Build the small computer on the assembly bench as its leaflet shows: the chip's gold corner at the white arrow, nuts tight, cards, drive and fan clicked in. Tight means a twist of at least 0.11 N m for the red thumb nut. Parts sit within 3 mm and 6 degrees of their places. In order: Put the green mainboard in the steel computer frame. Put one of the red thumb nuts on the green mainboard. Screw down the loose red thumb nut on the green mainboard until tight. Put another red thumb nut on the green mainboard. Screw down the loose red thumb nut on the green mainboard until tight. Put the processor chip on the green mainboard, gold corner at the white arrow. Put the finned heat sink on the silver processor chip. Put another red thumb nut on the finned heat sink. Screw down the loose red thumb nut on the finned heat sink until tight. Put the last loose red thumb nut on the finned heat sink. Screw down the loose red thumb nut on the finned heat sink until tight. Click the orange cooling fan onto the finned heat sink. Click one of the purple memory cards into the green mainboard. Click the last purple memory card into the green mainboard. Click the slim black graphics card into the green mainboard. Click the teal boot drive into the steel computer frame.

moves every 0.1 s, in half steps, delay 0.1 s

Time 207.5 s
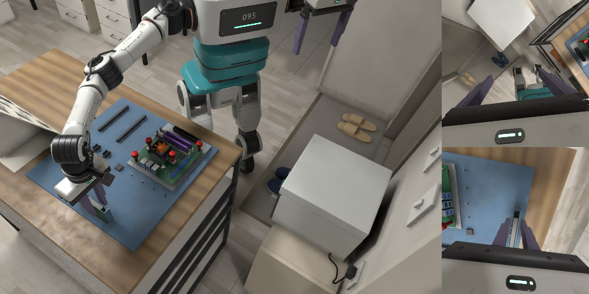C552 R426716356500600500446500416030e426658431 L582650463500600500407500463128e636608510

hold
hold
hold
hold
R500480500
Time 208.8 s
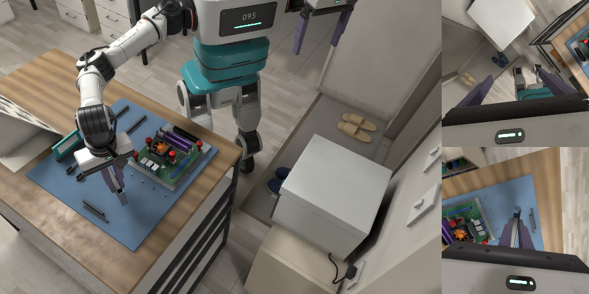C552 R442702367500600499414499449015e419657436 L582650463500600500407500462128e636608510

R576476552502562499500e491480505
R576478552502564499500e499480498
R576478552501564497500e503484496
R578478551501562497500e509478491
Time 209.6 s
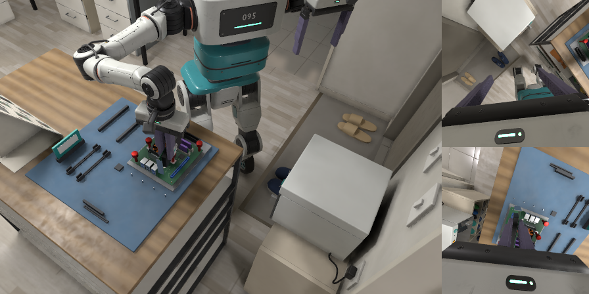C552 R474694389500600499408500540015e420651435 L582650463500600500407500463128e636608510

R515558510
R501550502
R500534500
R501516502
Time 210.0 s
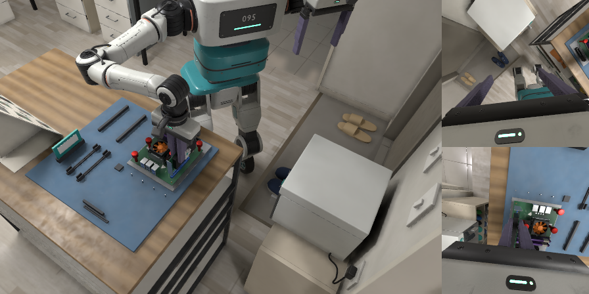C552 R479705392500600500416500554015e420655435 L582650463500600500407500463128e636608510

hold
hold
R499498498500502500500
hold
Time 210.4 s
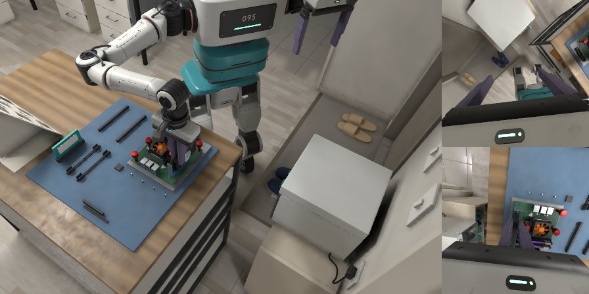C552 R480707393500600500415500553015e420655435 L582650463500600500407500463128e636608510

hold
hold
R501500502
R500504500502500499500
R500508500503502501500
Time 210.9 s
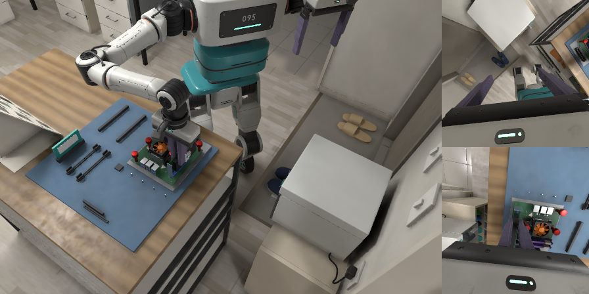C552 R480707392500600500416500554015e420655435 L582650463500600500407500463128e636608510

R500508500
R500508500
R500508500
R500508500
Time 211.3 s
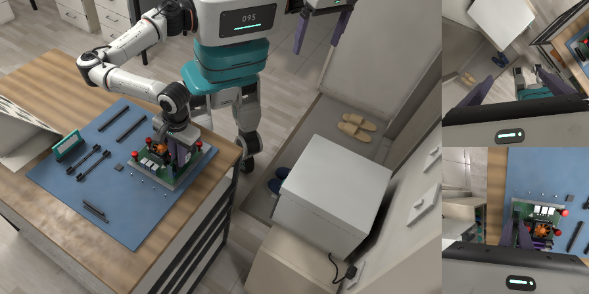C552 R480709392499600501416499555015e420656435 L582650463500600500407500462128e636608510

R500508500
R500508500
R500508500
R500508500
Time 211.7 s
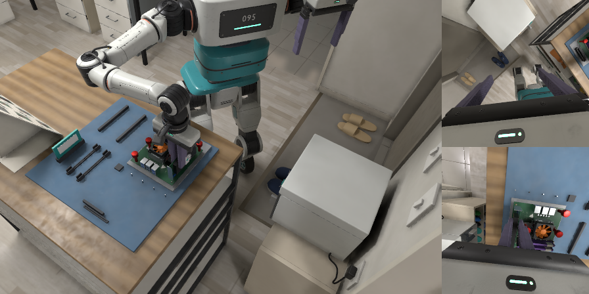C552 R480710392500600501416499555015e420657435 L582650463500600500407500463128e636608510

hold
hold
R500502500
R500498500
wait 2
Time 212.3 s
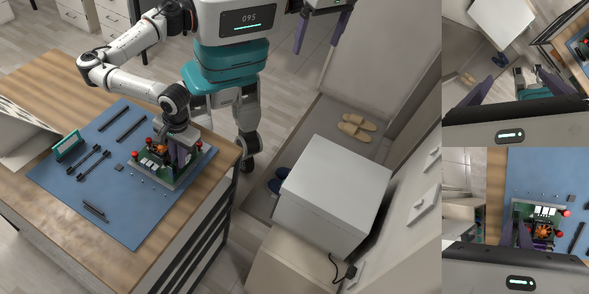C552 R480711392499600500416499555015e420657435 L582651463500600500407500463128e636608510

hold
R500498500502500499515
R500500500502500499508
hold
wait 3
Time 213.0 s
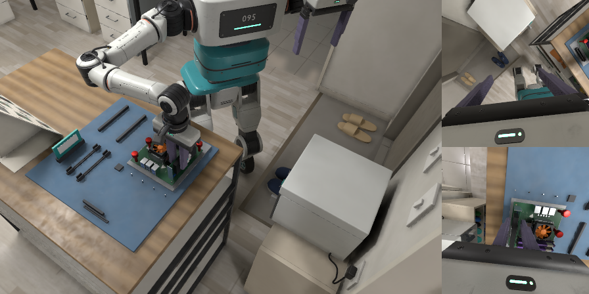C552 R480711392499600500416500555029e420657435 L582650463500600500407500462128e636608510

hold
hold
R500478500
R498454501
R489442501
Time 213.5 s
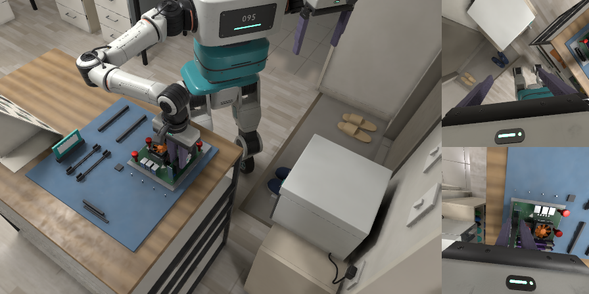C552 R479710393500600501416499555023e420656435 L582650463500600500407500463128e636608510

R473446505
R440468515
R410490522
R394502524
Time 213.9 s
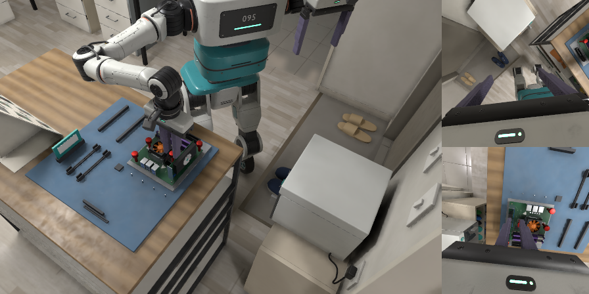C552 R473698394500600500416500555023e416653438 L583651463500600500407500462128e636608510

R394502524
R397502524500498500500
R395502525
R394502524
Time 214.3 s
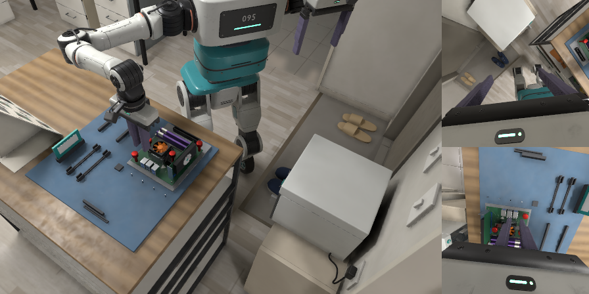C552 R450698399500600500416500554023e402651454 L582650463500600500407500463128e636608510

R394504524
R396504523
R396502523
R394502524e482494558
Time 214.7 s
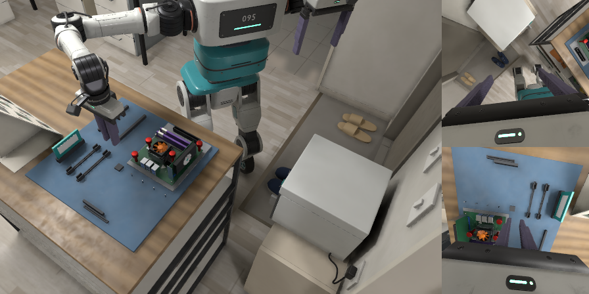C552 R426699404500600500416500554023e394647470 L582650463500600500407500462128e636608510

R394502524
R396502523
R399504524
R411514521
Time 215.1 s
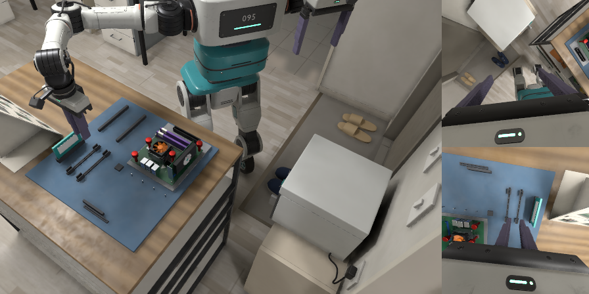C552 R403699410501600500416500554023e391646482 L582650463500600500407500463128e636608510

R430526518
R462532510
R488530502498498501500
R499520498
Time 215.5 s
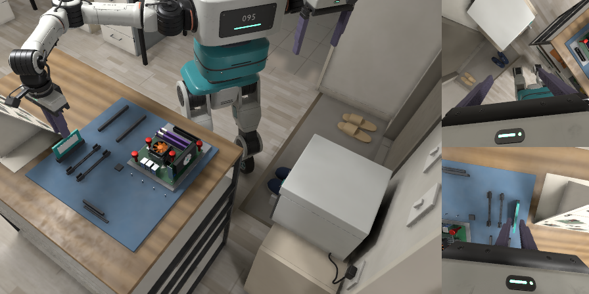C552 R388704413501600500416500554023e390644488 L582650463500600500407500463128e636608510

hold
hold
hold
hold
R500510500501502502500
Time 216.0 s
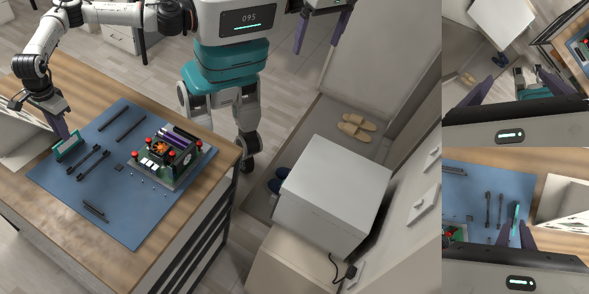C552 R388707413500600500415500553023e390644488 L582650463500600500407500462128e636608510

R501522502
R503528501
R500528500
R499526498
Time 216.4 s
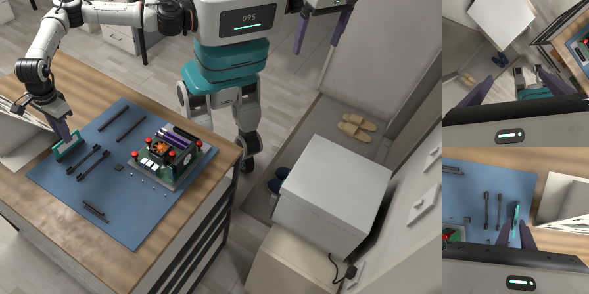C552 R388711413499600500416499554023e390644488 L582650463500600500407500463128e636608510

R500522500e499510503
R500512500e499510503
Re500502500
hold
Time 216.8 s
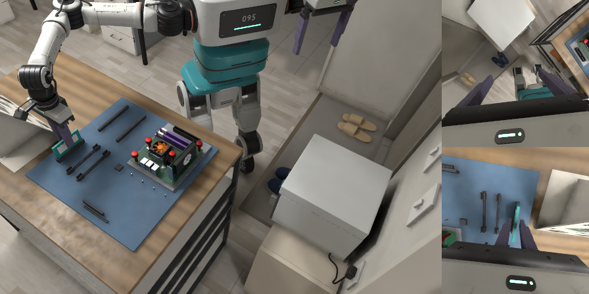C552 R388715413499600500416499554023e390645488 L582650463500600500407500462128e636608510

R500500500500500500477
hold
hold
hold
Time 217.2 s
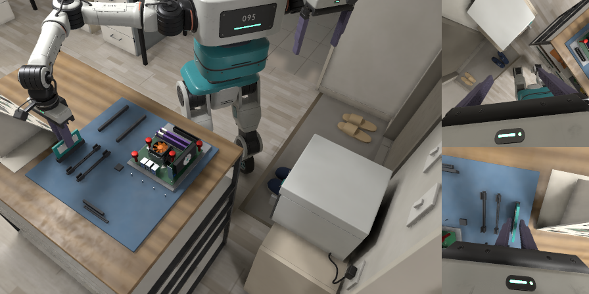C552 R388715413499600500416499554017e390645488 L582650463500600500407500463128e636608510

hold
hold
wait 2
R500478500
R504454500500498500500
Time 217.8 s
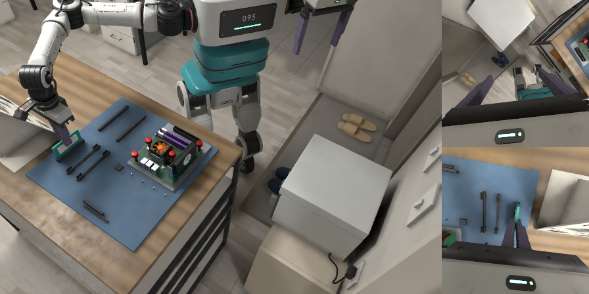C552 R388715413499600500416499554006e390645488 L582650463500600500407500462128e636608510

R523438504500490500500
R545434507500480500500
R569450514500468500500
R592472518502456499500
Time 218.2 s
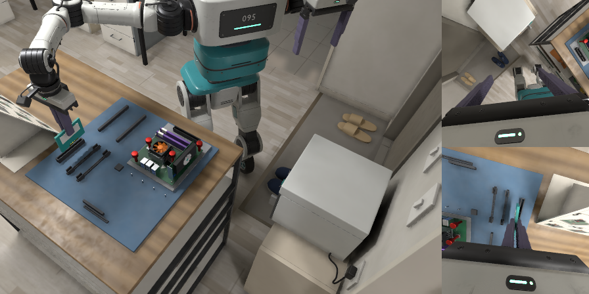C552 R393703414499600500412499547006e390644489 L582650463500600500407500462128e636608510

R602484519502452499500e500506496
R605486520501452497500e500510488
R605486520501450497500e502510478
R603488521502450499500
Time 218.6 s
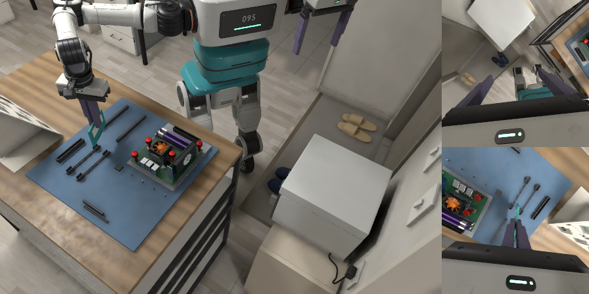C552 R417698419499600499400499510006e390645488 L582650463500600500407500462128e636609510

R605488520502452499500
R605488520501452497500
R604488518501450497500
R604488518502450499500
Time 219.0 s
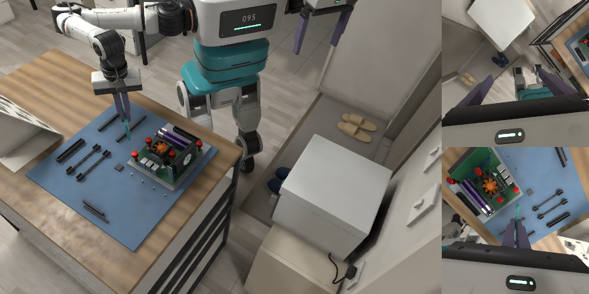C552 R440695424499600499404499472006e391646480 L582650463500600500407500463128e636608510

R605486520502452499500
R605486520502452499500
R602488519502452499500
R602492519502452499500e556504407 Le499500498
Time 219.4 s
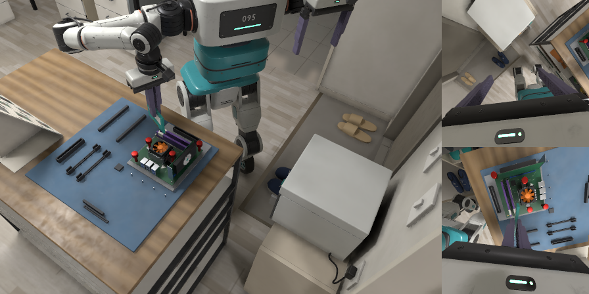C552 R460692427499600499418499443006e398649462 L582650463500600500407500463128e636608510

R599506519501454497500
R588526518499458498500
R554552511501474497500
R520566503
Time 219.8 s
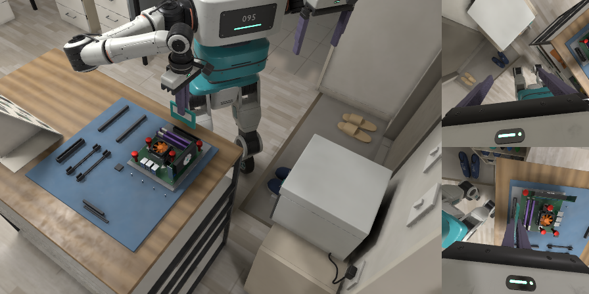C552 R482695432499600499445499417006e411650443 L582650463500600500407500462128e636609509

R503558501499498498500
R498536501
R499516498
hold
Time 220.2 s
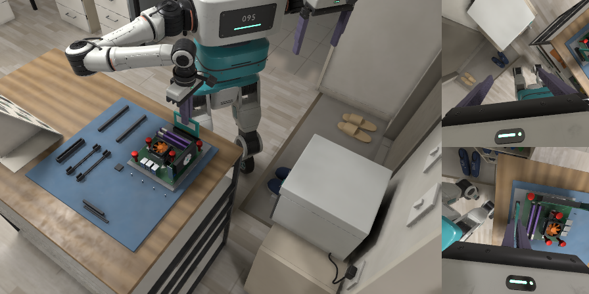C552 R483706432500600499447499415006e411654443 L582650463500600500407500463128e636609510

hold
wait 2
R500502500
R499506498502500499500
R499510498
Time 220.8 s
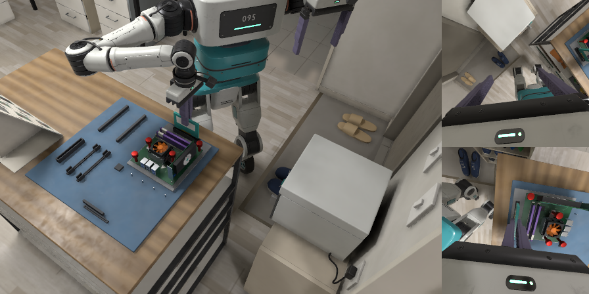C552 R483707432500600499446499416006e411654443 L582650463500600500407500462128e636609510

R499510498
R500510500
R501510502
R500512500499500498500
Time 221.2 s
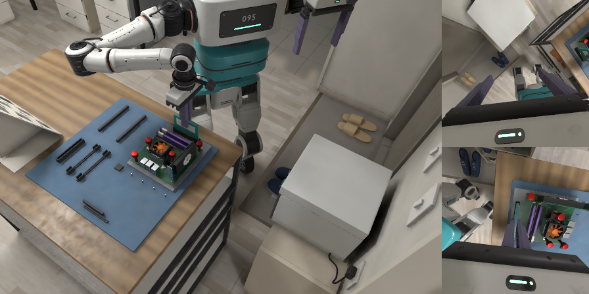C552 R483709432500600500446500416006e410655444 L582650463500600500407500462128e636609510

R500510500
R500510500
R500510500
R500510500
